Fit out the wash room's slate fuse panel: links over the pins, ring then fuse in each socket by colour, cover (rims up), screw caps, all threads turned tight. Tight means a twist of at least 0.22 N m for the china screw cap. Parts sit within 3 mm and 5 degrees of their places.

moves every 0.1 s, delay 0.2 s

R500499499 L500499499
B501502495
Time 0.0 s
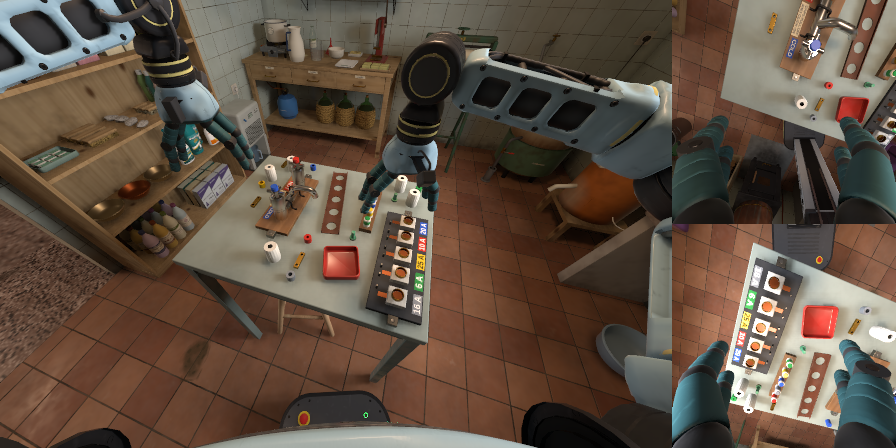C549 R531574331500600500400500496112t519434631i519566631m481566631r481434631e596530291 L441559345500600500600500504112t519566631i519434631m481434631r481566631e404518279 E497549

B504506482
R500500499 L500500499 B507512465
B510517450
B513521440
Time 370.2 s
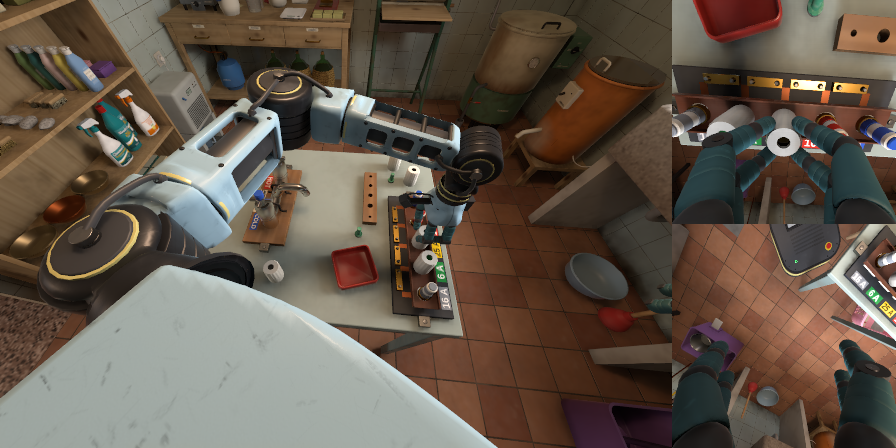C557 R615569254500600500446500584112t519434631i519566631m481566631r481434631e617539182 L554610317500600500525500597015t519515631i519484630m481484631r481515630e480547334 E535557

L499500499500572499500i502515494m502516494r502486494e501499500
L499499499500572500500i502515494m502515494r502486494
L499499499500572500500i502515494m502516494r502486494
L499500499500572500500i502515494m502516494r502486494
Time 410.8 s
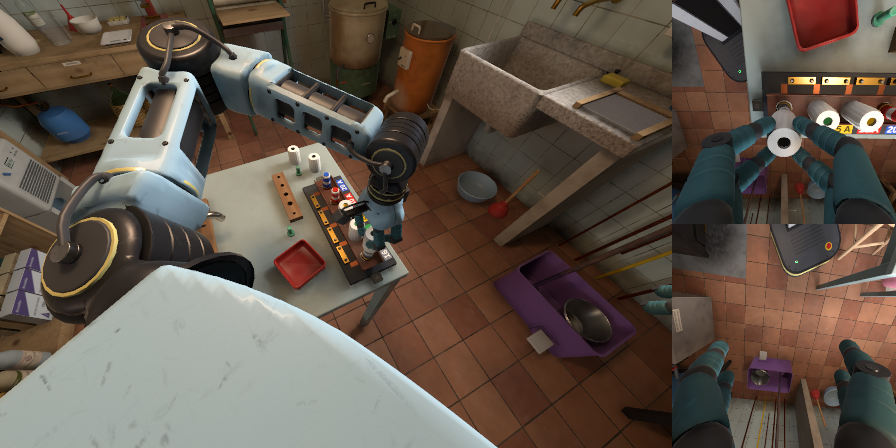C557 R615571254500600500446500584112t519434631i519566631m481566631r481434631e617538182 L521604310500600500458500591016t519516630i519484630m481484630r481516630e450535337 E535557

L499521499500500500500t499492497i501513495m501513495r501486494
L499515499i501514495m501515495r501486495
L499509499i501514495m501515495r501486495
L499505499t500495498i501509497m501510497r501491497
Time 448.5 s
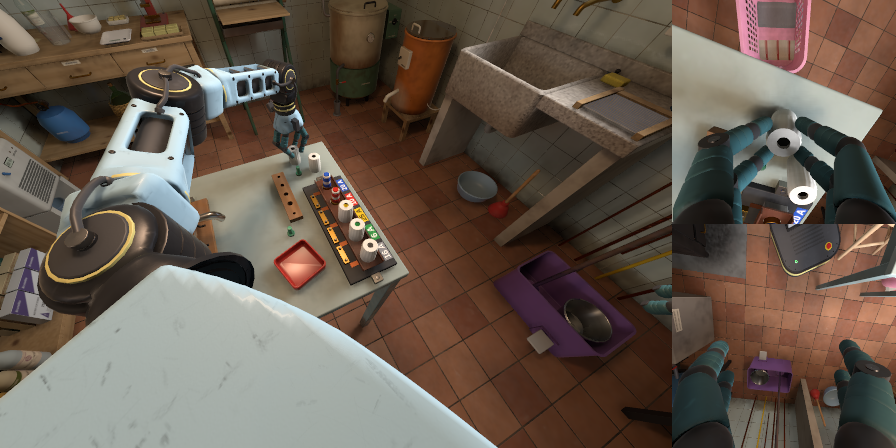C557 R615570254500600500446500584112t519434631i519566631m481566631r481434631e617538181 L465621404500600500571500570022t518519631i519481631m481481631r481518631e436547335 E535557

Lt500493498i500506498m500508497r500494498
Lt500490497i500511496m500513496r500489496
hold
Li500511496
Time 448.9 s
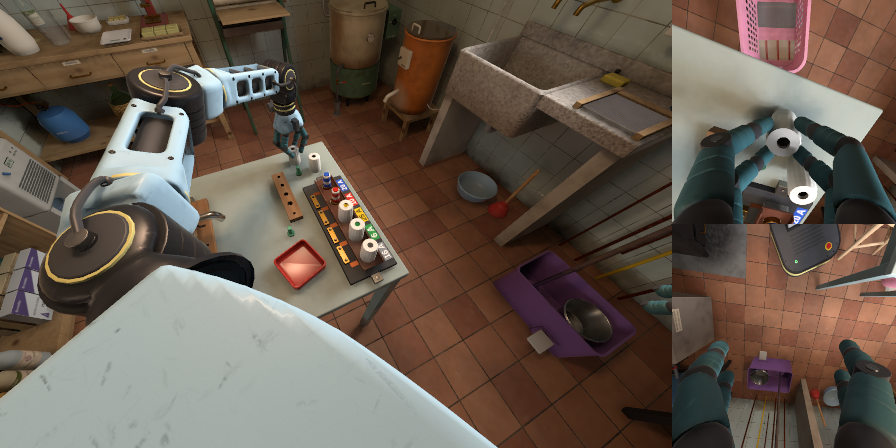C557 R615570254500600500446500584112t519434631i519566631m481566631r481434631e617538181 L465621404500600500571500570018t518517631i519482631m481483631r481517631e436547335 E535557

Lt500494498r500490496
L500497498
L500493498
L500484499
L500477499
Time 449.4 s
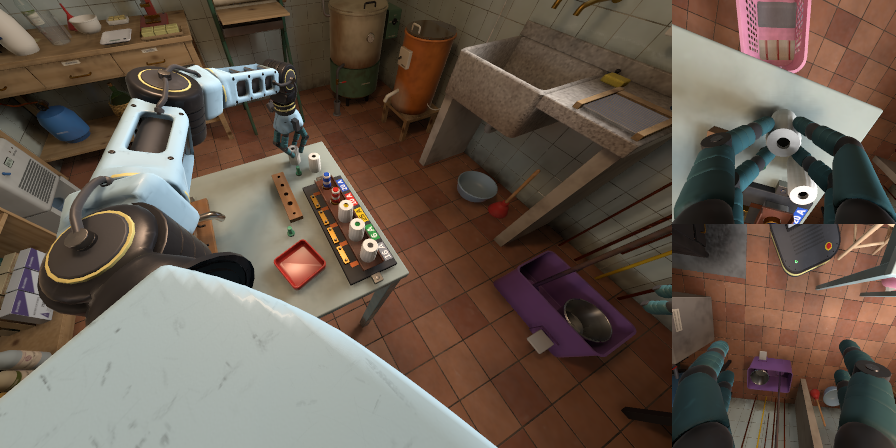C557 R615570254500600500446500584112t519434631i519566631m481566631r481434631e617538181 L465620403500600500571500570018t518516631i519483630m481483631r481516630e435547335 E535557

L500474499
L500478498t500493498i500512496m500512496r500488496
L500485499t500492497i500513495m500514495r500487495
Lt500491496i500515494m500515494r500485494
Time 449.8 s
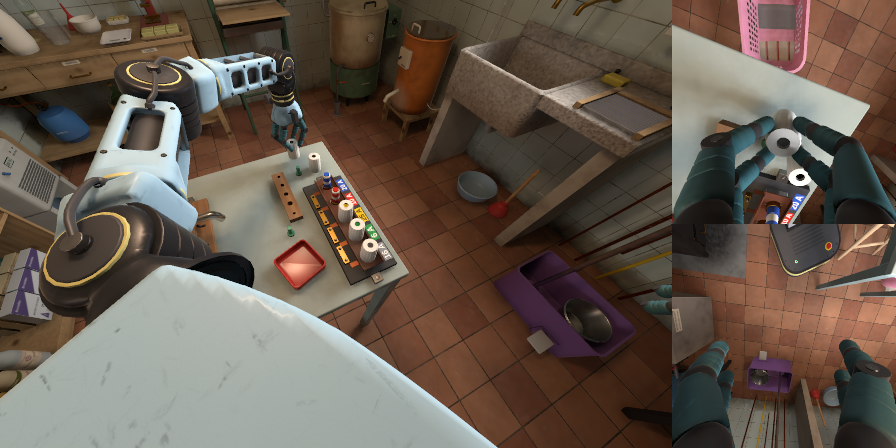C557 R615570254500600500446500584112t519434631i519566631m481566631r481434631e617538181 L465612404500600500571500570017t518516631i519483630m481483631r481516630e434544335 E535557

hold
Lt500491497
hold
L500498498500499499500
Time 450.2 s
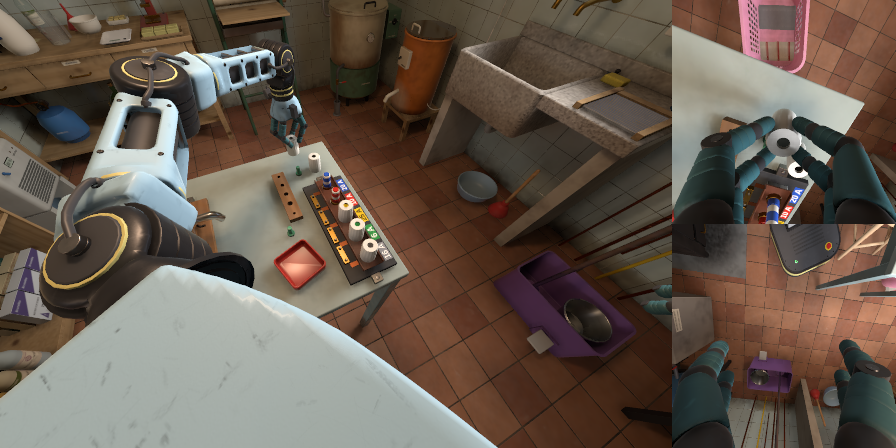C557 R615570254500600500446500584112t519434631i519566631m481566631r481434631e617538181 L465611404500600500571500570016t519516630i519483630m481484631r481516630e434544334 E535557

L502496494500495499500
L506492489500490500500
L513486480500480500500
L519480471500471500500
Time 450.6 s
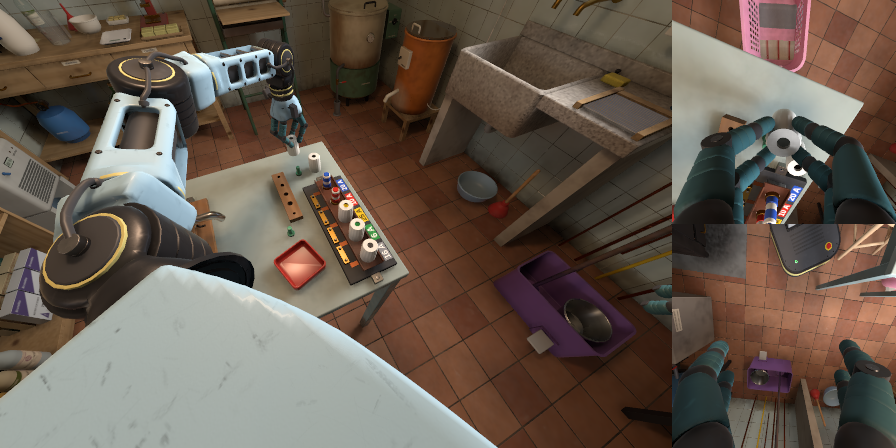C557 R615570254500600500446500584112t519434631i519566631m481566631r481434631e617538181 L466610402500600500567500574016t519515630i519483630m481484631r481516630e432543334 E535557

L525474463500461500500e483488492
L529470457500454500500e485486492
L532470453500450500500
L533473451499449500500
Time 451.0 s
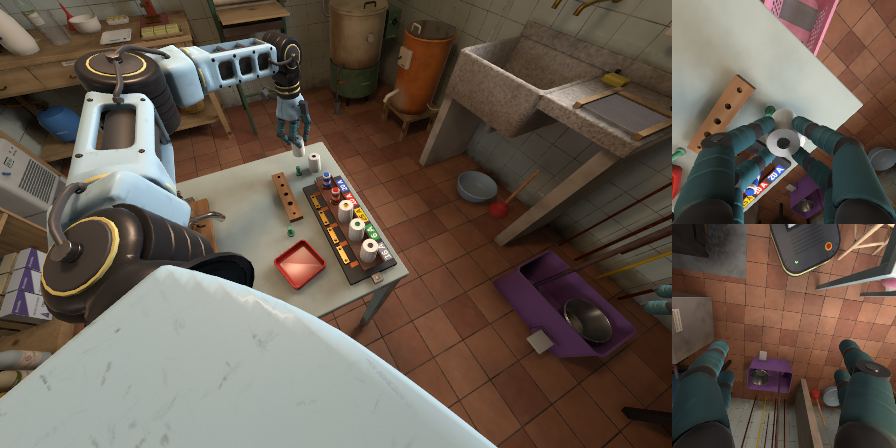C557 R615571254500600500446500584112t519434631i519566631m481566631r481434631e617538181 L474602391500600501530499595016t519515630i519483630m481484631r481516630e426540331 E535557

L534478450499447500500
L535484449499446500500
L535493449499445500500
L534500449499446500500e507492502
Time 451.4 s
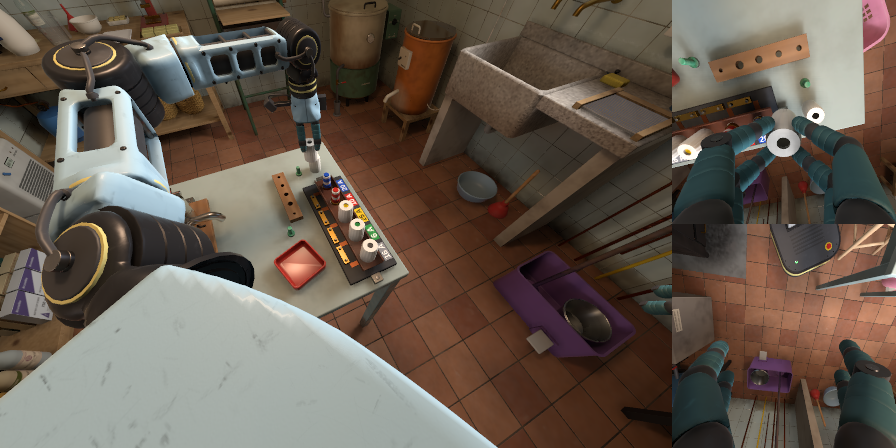C557 R615571254500600500446500584112t519434631i519566631m481566631r481434631e617538181 L486594374500600501468499595016t519515630i519483630m481484631r481516630e423537330 E535557

L531506453499451499500
L527510459499457499500
L520511470499468499500
L513510479499478500500
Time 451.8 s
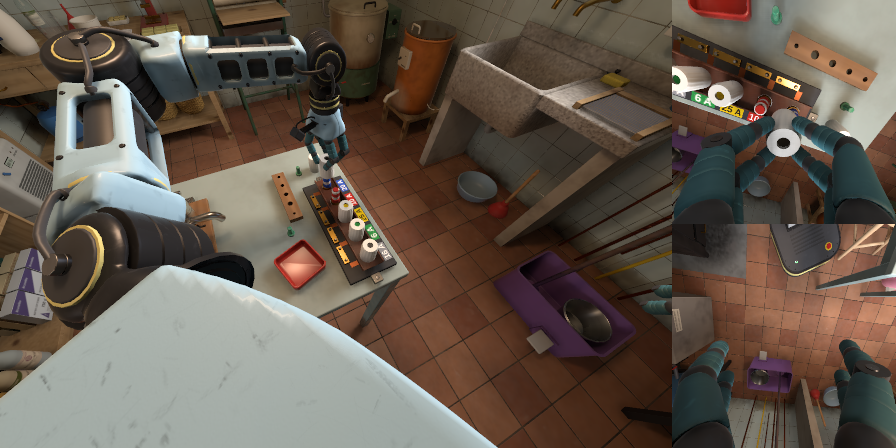C557 R615571254500600500446500584112t519434631i519566631m481566631r481434631e617538181 L497595358500600501419499559016t519515630i519483630m481484631r481516630e426535330 E535557

L507506489
hold
L500500498t499495498i501510496m501510496r501490496
Li501510496m501510496r501490496
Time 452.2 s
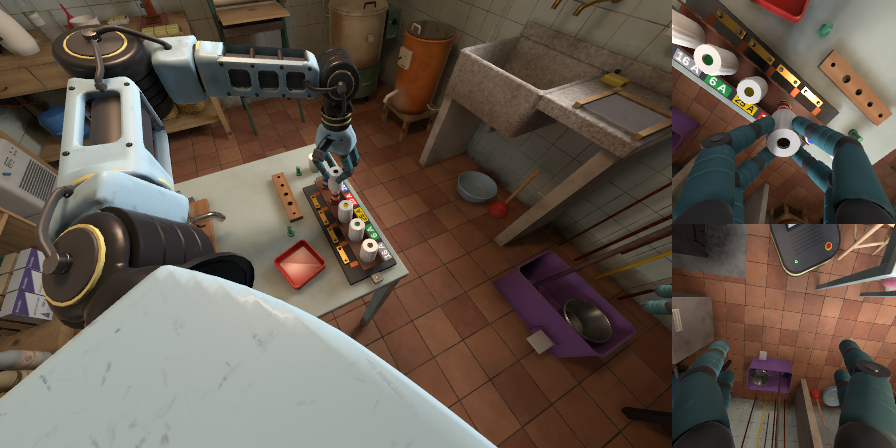C557 R615571254500600500446500584112t519434631i519566631m481566631r481434631e617538181 L501598353499600500410499543016t519515630i519483630m481484631r481516630e428534331 E535557

Li501510496m501510496r501490496
Li501509497m501510496r501490496
hold
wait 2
L499503500
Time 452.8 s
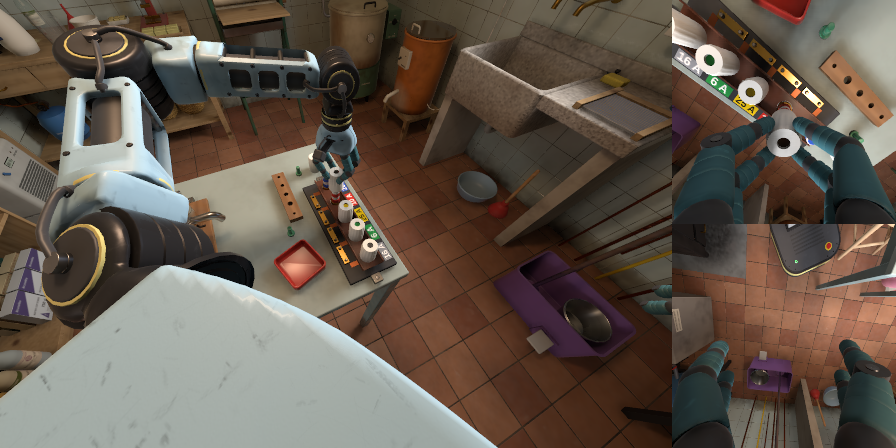C557 R615571254500600500446500584112t519434631i519566631m481566631r481434631e617538181 L501598353499600500410499543017t518516630i519483630m481483630r481516630e428534331 E535557

L499508500500500499500
L498516500
L498522499
L499525499
L499525499i501510497m501511496r501489496
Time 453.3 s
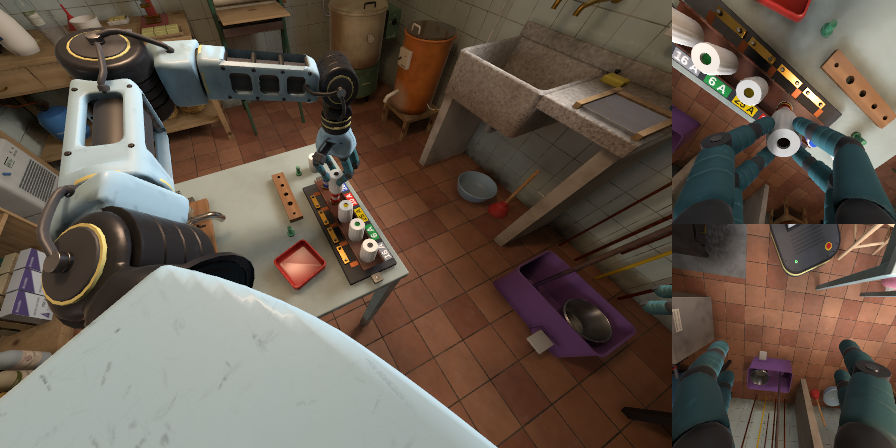C557 R615571254500600500446500584112t519434631i519566631m481566631r481434631e617538181 L501603353500600500410500543017t518516630i519483630m481483630r481516630e428536332 E535557

L499520500t500493498i501512496m501513495r501487495
L499514499t500492497i501514495m501514494r501486494
L499508499t500491497i501514495m501515494r501485494
L500505499t500495498i501509497m501510496r501490496
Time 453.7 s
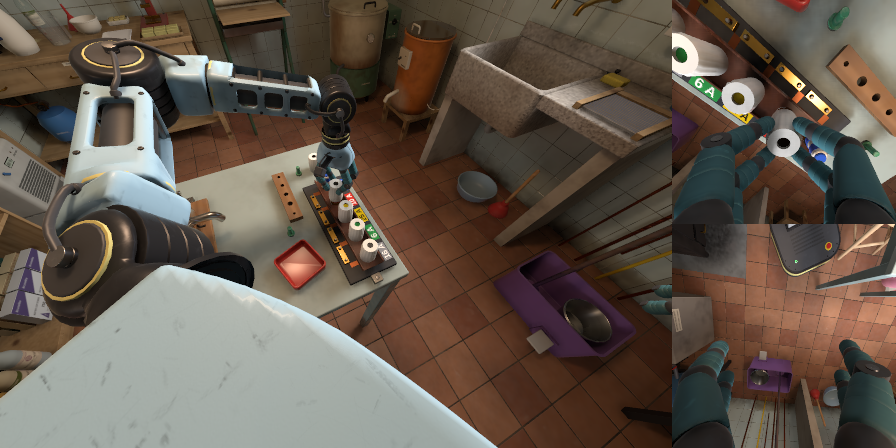C557 R615571254500600500446500584112t519434631i519566631m481566631r481434631e617538181 L501610353500600500410500543017t518516630i519483630m481484630r481516630e429538332 E535557

L500503499i501509497m501510497r501490497
Lt499495499i501509497m501510497r501490497
Lt499493498i501511496m501511496r501488495
Lt499492497i501512495m501513495r501486494
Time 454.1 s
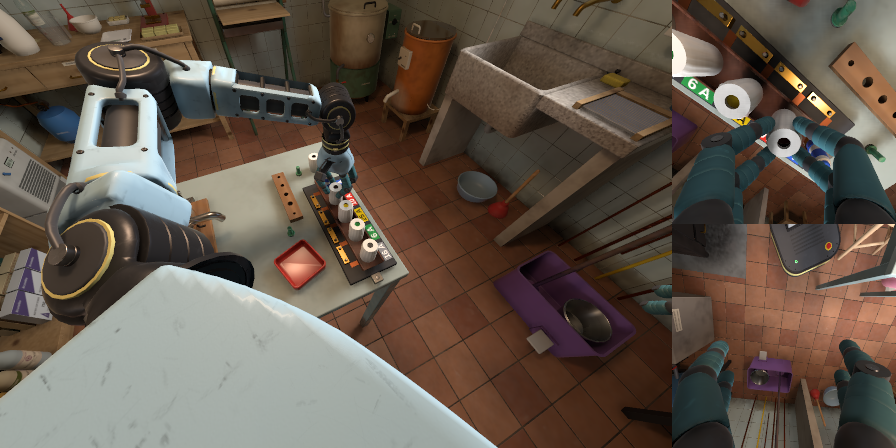C557 R615571254500600500446500584112t519434631i519566631m481566631r481434631e617538181 L501612353500600500410500543017t519517630i519483630m481484630r481516630e429539333 E535557

Lt500491497i501514495m501514495r501484494
L500500499500501500500i501513495m501514494r501484494
L500500499500506500500i501513495m501514494r501485494
L500500499500514500500i501513495m501514494r501485494e501496500
L500500499500533500500i501513495m501513495r501485494
L500500499500553500500i501513495m501513495r501485494
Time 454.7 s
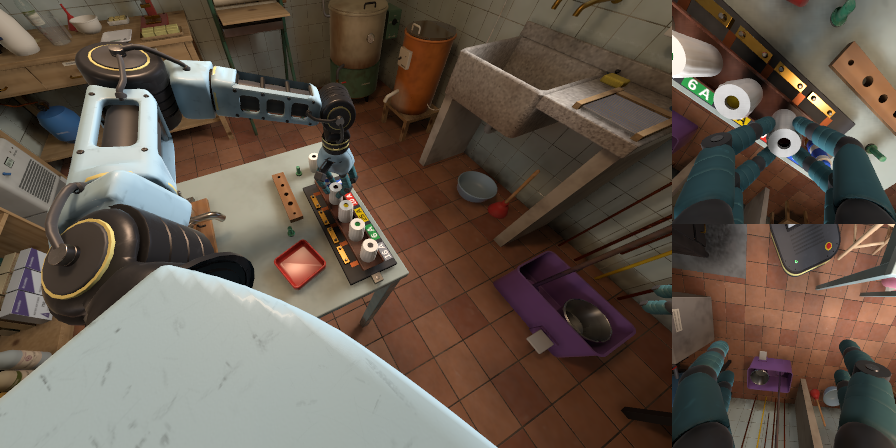C557 R615571254500600500446500584112t519434631i519566631m481566631r481434631e617538181 L501612353500600500411500546016t519516630i519484630m481485630r481516630e429539333 E535557

L500500499500566500500i502513495m502513495r502485494
L500500499500571500500t499491497i502513495m502513495r502484494
L500500499500572500500i502513495m502513495r502484494e503499501
L500500499500572500500i502513495m502513495r502484494
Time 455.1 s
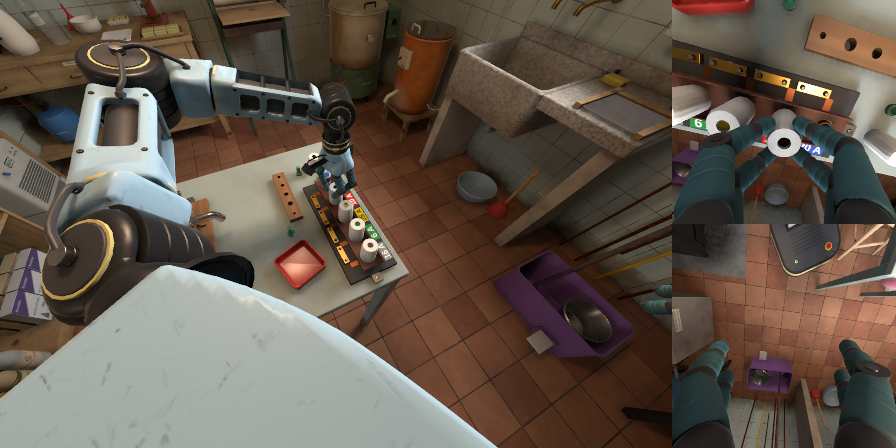C557 R615571254500600500446500584112t519434631i519566631m481566631r481434631e617538181 L501612353500600500455500589016t519516630i519484630m481485630r481516630e429539333 E535557

L500500499500572500500i502513495m502513495r502484494
L500500499500573500500i502514495m502514495r502485494
L500500498500573500500i502514495m502514495r502485494
L500500498500572500500i502513495m502514495r502485494e500499500
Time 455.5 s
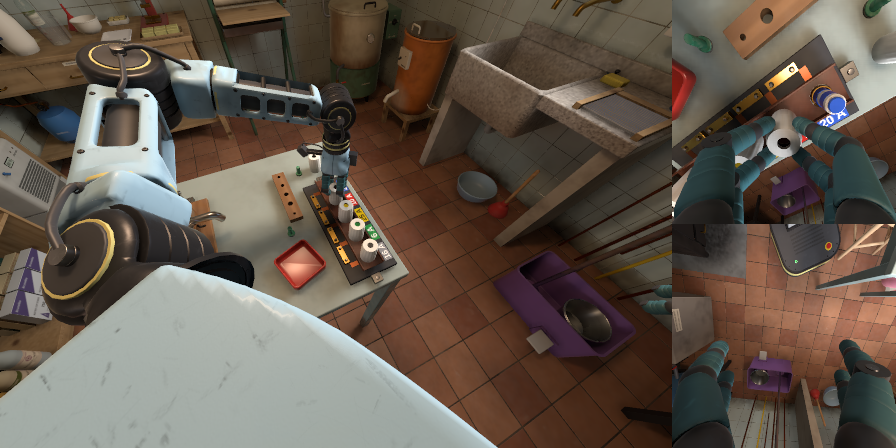C557 R615571254500600500446500584112t519434631i519566631m481566631r481434631e617538181 L501612353500600500550500586016t519516630i519483630m481484630r481516630e430539333 E535557

L500500498500572500500i502514495m502514494r502485494
L500500498500572500500i502514495m502514494r502485494
L500500498499572500500i502513495m502514494r502485494
L499500498499572500500i502514495m502514494r502485494e500499500
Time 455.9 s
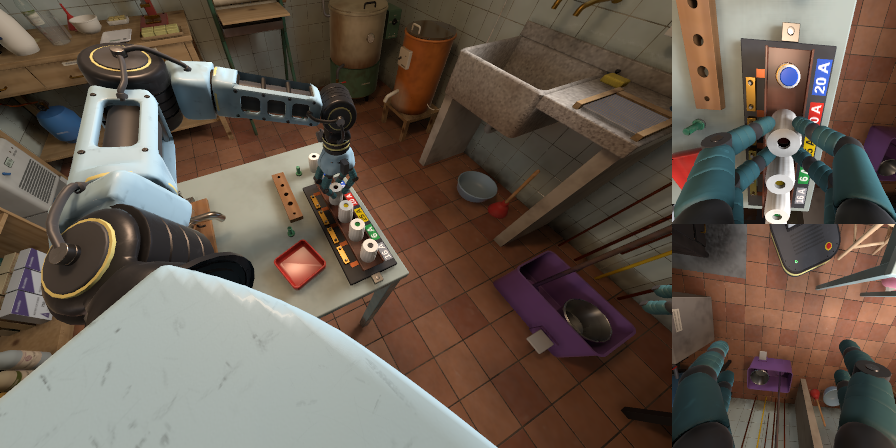C557 R615571254500600500446500584112t519434631i519566631m481566631r481434631e617538181 L501612353500600500596500527016t519516630i519483630m481484630r481516630e429539333 E535557

L499500498500572500500i502514495m502514494r502485494
L499500499500573499500i502514495m502514495r502485494
L499500499500573499500i502514495m502514494r502485494
L499500499499572500500i502514495m502515494r502485494
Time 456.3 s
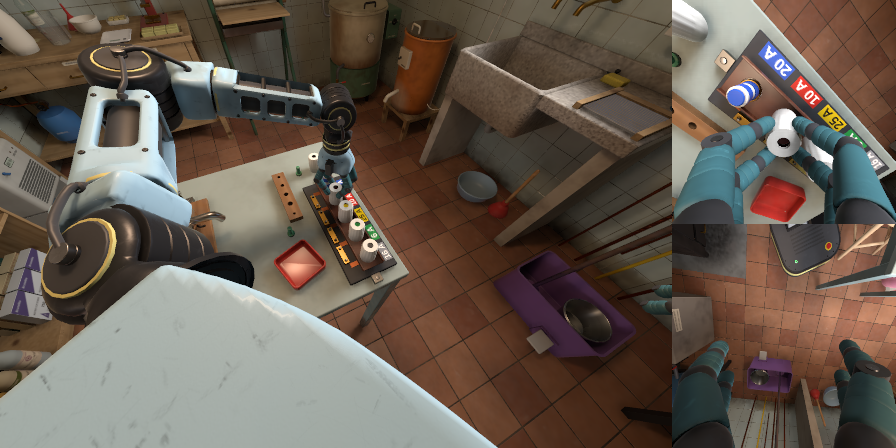C557 R615571254500600500446500584112t519434631i519566631m481566631r481434631e617538181 L501612353499600500582501443016t519516630i519483630m481484630r481516630e429539332 E535557

L499500499500572500500i502514494m502515494r502485494e503500501
L499500499500572500500i502514494m502515494r502485494
L500500499500572500500i502514494m502514494r502485494
L500500499500572500500i502514495m502514494r502485494
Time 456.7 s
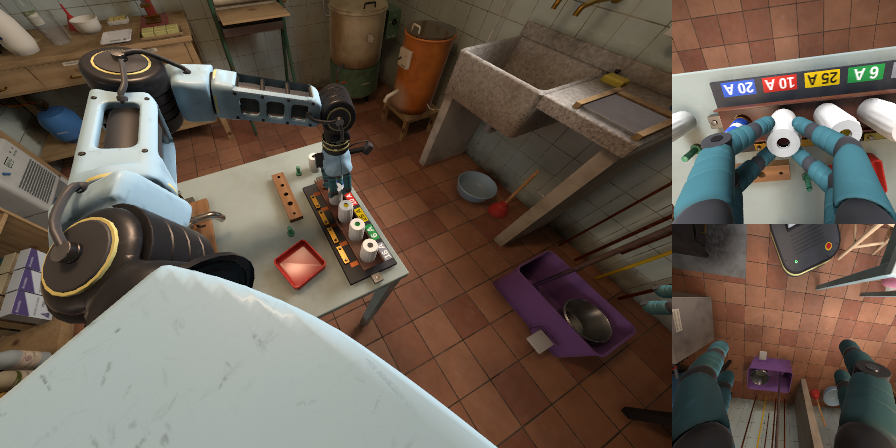C557 R615571254500600500446500584112t519434631i519566631m481566631r481434631e617538181 L501612353500600500497500400016t518516630i519483630m481484630r481516630e429540332 E535557

L500500500500572500500i502514494m502515494r502486494e503499501
L500500500499568500500i502514495m502514494r502486494
L500500499500548500500i502514495m502514494r502486494
L500500499500525500500i502514495m502514494r502485494
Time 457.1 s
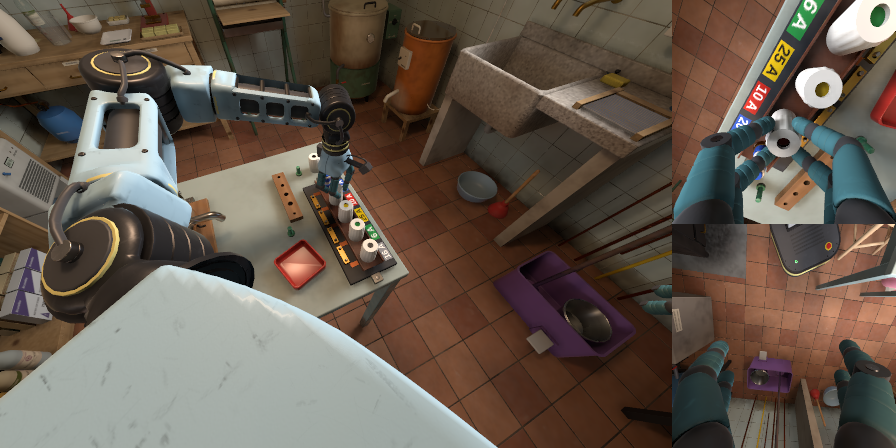C557 R615571254500600500446500584112t519434631i519566631m481566631r481434631e617538181 L501612353500600501429501430016t518516630i519483630m481484630r481516630e429540333 E535557

Li502514495m502514494r502485494
Li502514495m502514494r502485494
Li502514495m502514495r502485494
L500500499500499500500t500494498i502510496m502511496r502489496
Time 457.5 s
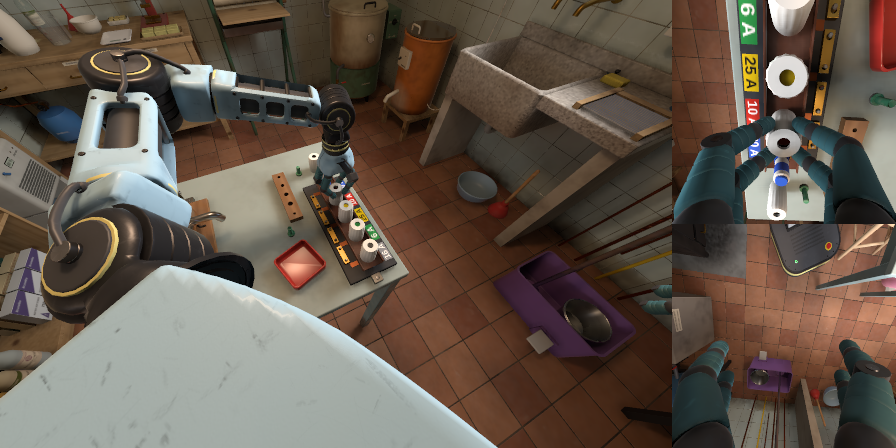C557 R615571254500600500446500584112t519434631i519566631m481566631r481434631e617538181 L501612353500600500410500456016t518516630i519483630m481484630r481516630e429540333 E535557

L500500499500495500500t500498499i501504499m501504499r501496499
L500500499500488500500t500501500i500499500m500499500r500501500
L500500499500469500500t500503500i500497500m500497500r500503500
L499500499500450500500t500504500i500495500m500496500r500504500
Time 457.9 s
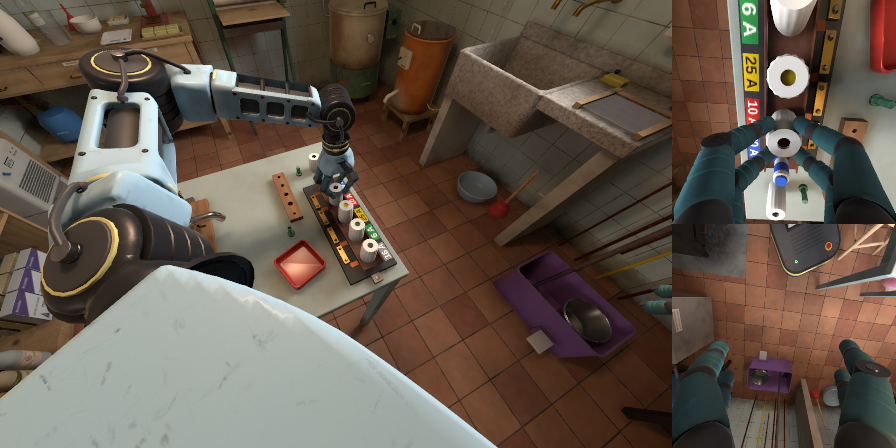C557 R615571254500600500446500584112t519434631i519566631m481566631r481434631e617538181 L501612353500600500413500451018t519517630i519483630m481483630r481517630e429540333 E535557

L499500499500437500500e501497500
L499499499500432500500i500498500
L500499499500431500500
L500499500501431500500t500501500m500498500r500502500
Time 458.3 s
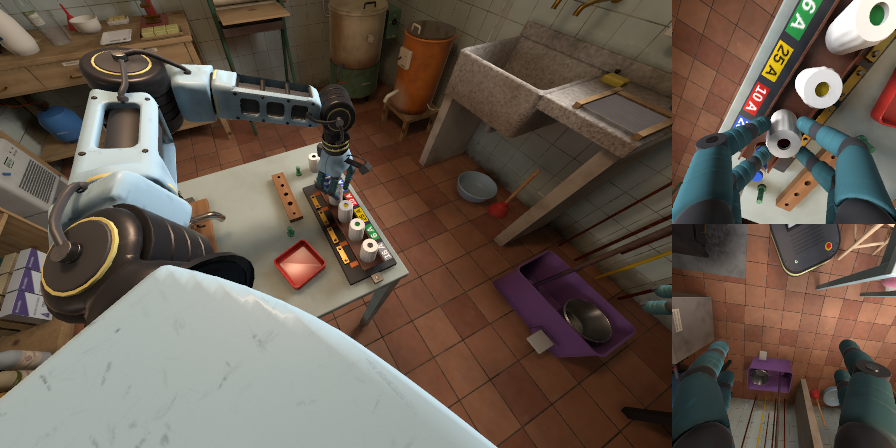C557 R615571254500600500446500584112t519434631i519566631m481566631r481434631e617538181 L501612353500600500473500404026t519521630i519479630m481479631r481521631e429540333 E535557

L499499500501431500500t500502500i500499500
L499499499500431500500e500498500
L499500499500431500500i500498500m500499500
L499500499500431500500i500499501
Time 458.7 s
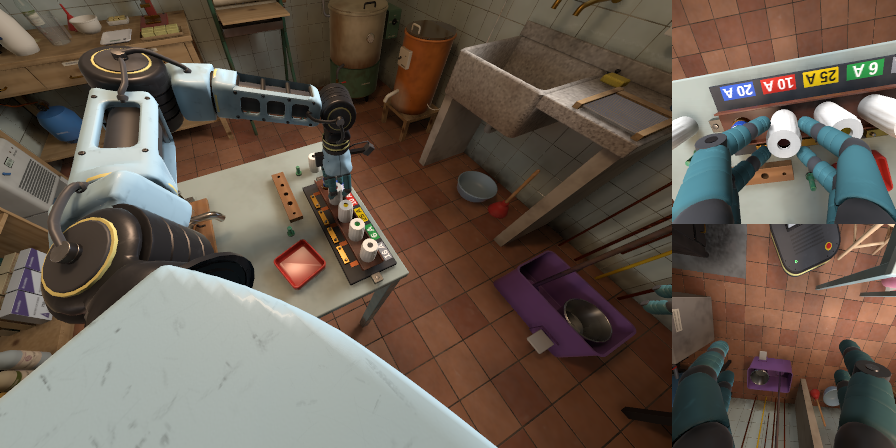C557 R615571254500600500446500584112t519434631i519566631m481566631r481434631e617538181 L501612353500600500545500411028t519523631i519478630m481478631r481522631e429540333 E535557

L499500499501431500500i500499501
L499499499501431500500r500501501e501497500
L499499499500431500500m500499500
L500499500500431500500r500501500
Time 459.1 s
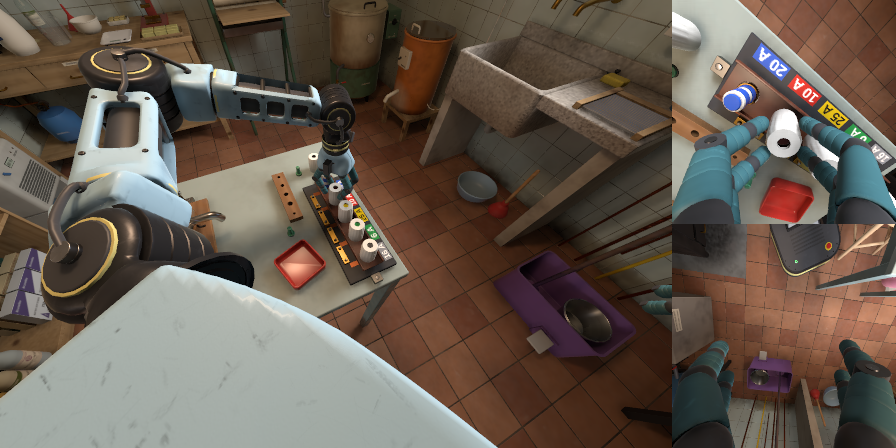C557 R615571254500600500446500584112t519434631i519566631m481566631r481434631e617538181 L501612353500600500599500484030t519523631i519477631m481477631r481523631e429540333 E535557

L500500499500431500500
L499500499500431500500
L499500499500431500500e501497500
L499499500500431500500
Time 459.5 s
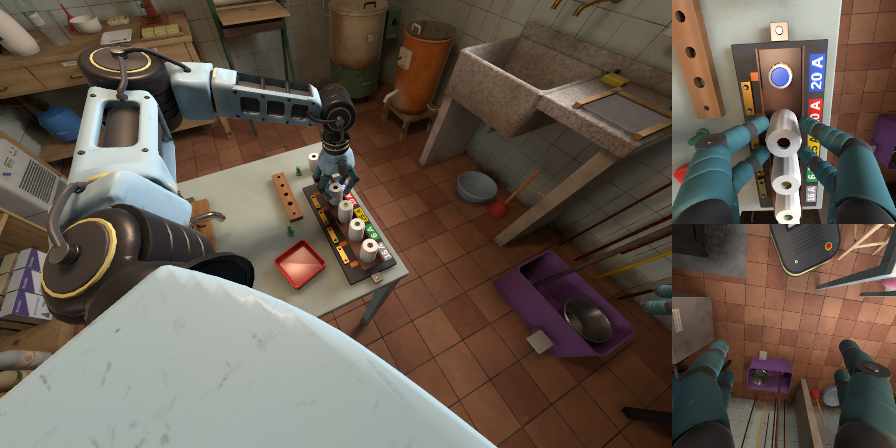C557 R615571254500600500446500584112t519434631i519566631m481566631r481434631e617538181 L501613353500600500584500555030t519523631i519476631m481476631r481524631e429540333 E535557

L500499499500431500500
L500499499500431500500
L499500499500431500500
L499500500500431500500e503499501
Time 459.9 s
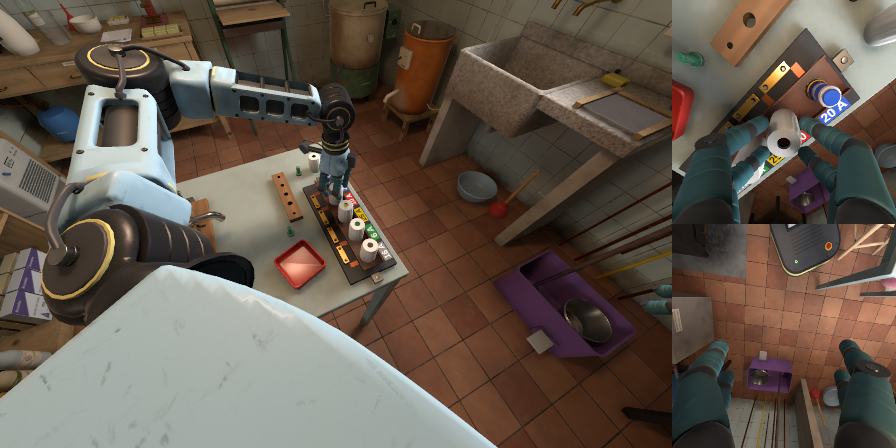C557 R615571254500600500446500584112t519434631i519566631m481566631r481434631e617538181 L501612353500600500515500599030t519523631i519476631m481476631r481524631e429539333 E535557

L499500499500431500500
L499499499500434500500
L499499499500454500500
L499499499500476500500
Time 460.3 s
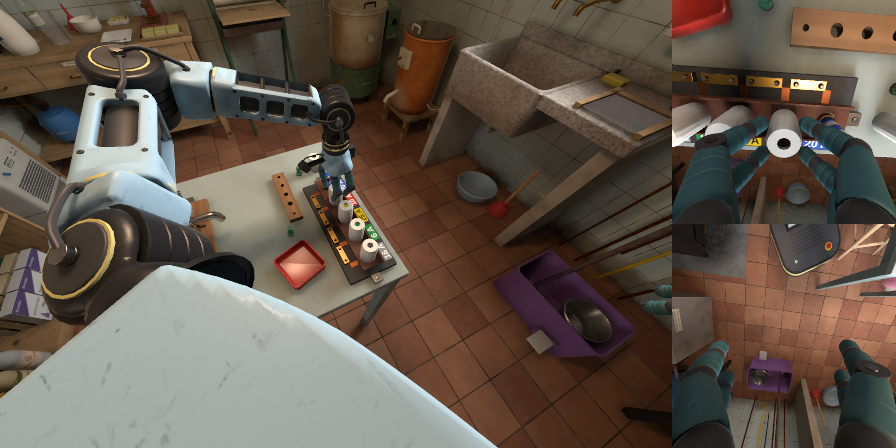C557 R615571254500600500446500584112t519434631i519566631m481566631r481434631e617538181 L501613353500600500437500577030t519523631i519476631m481476631r481524631e429539332 E535557

hold
hold
hold
Lt500495500i500505500m500505500r500495500
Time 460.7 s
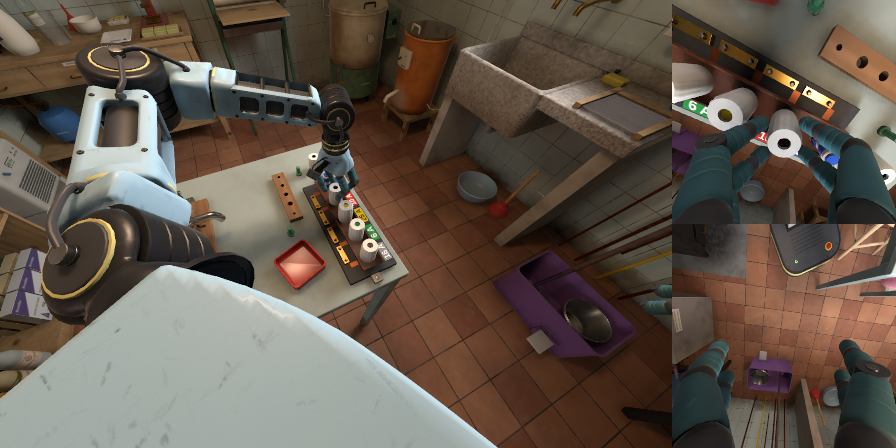C557 R615571254500600500446500584112t519434631i519566631m481566631r481434631e617538181 L501612353500600500422500562030t519523631i519476631m481476631r481524631e429539332 E535557

L500500500500502500500t500491500m500510500r500490500
L500500500500512500500t500496500i500505500m500504500r500496500
L500500499500525500500t500501500i500505500m500504500r500495500e504497501
L499500499500542500500t500502500i500505500m500499500r500501500
L499499499500556500500t500496499i500505498m500506498r500494498
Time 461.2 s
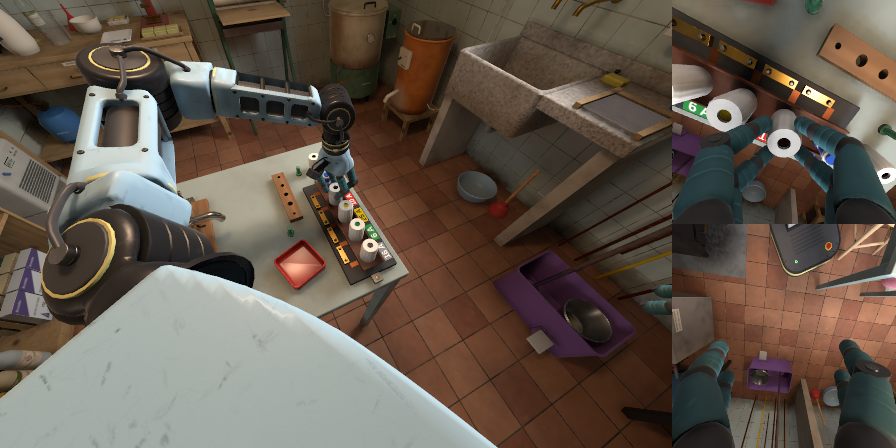C557 R615571254500600500446500584112t519434631i519566631m481566631r481434631e617538181 L501612353500600500427500568021t519518631i519481631m481482631r481519631e429539333 E535557

L499499499500564500500t500491498i500511496m500511497r500488496
L499500500500567500500t500488496i500516493m500516494r500483493
L499499500500568500500e503499501
L499499499500568500500t500491497i500516493r500485494
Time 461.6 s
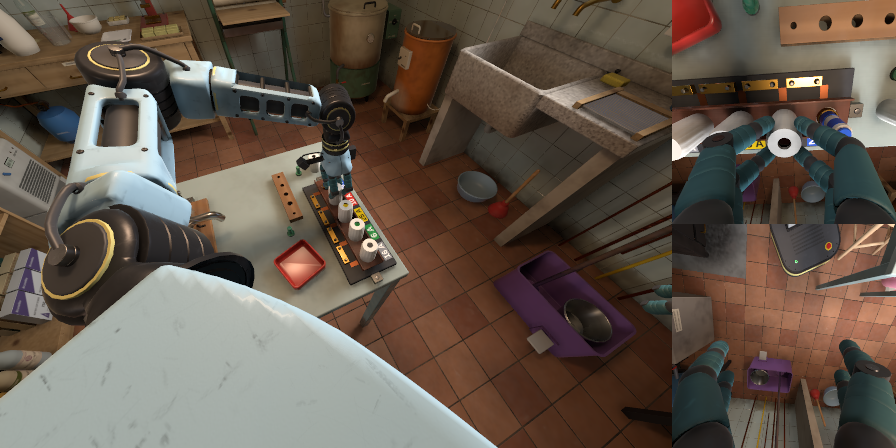C557 R615571254500600500446500584112t519434631i519566631m481566631r481434631e617538181 L501612353500600500485500599017t519517630i519483631m481484630r481517631e429539333 E535557

L499499499500568500500
L499499500500568500500
L499499500500568500500
L499499500500568499500e500499500
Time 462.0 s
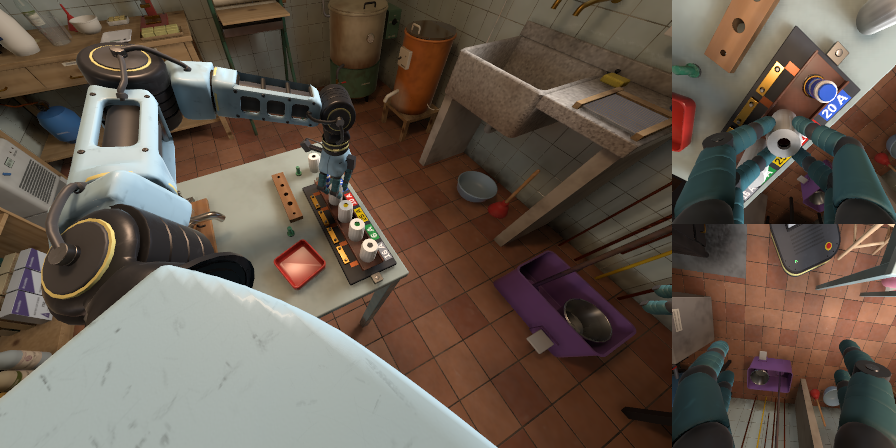C557 R615571254500600500446500584112t519434631i519566631m481566631r481434631e617538181 L501613353500600500563500578016t519516630i519484631m481485630r481516630e429539333 E535557

L499499500500568499500
L499499500500568499500
L500499500500568500500
L500499500500568500500e503500501
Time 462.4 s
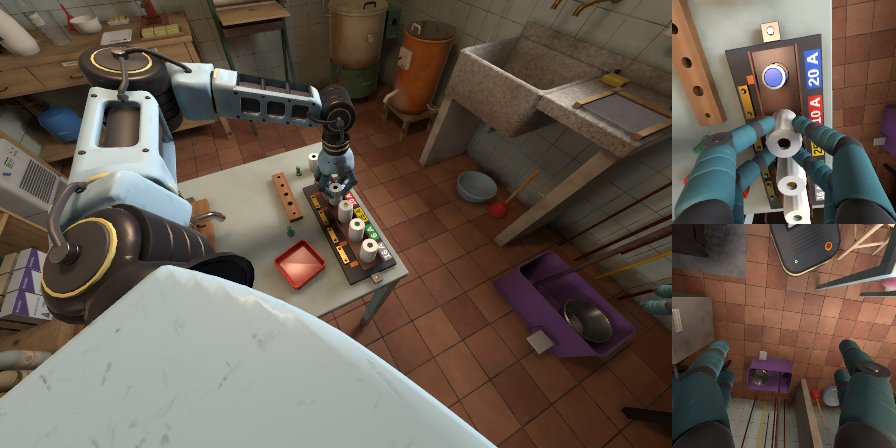C557 R615571254500600500446500584112t519434631i519566631m481566631r481434631e617538181 L501613353500600500600500506016t519515630i519484631m481485630r481516630e429540333 E535557

L500499500500568500500
L500499500500568499500
L500499500500568499500
L500499500500568500500e500498500
